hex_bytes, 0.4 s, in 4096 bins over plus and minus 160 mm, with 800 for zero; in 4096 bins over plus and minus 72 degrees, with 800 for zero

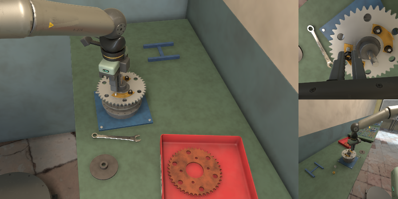R -80 630 653, 0 100 0, 30 0 95, 11. Camera 777, 3 73 69, 100 -4 0

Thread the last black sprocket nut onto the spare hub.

7FE7FE868800800800FED
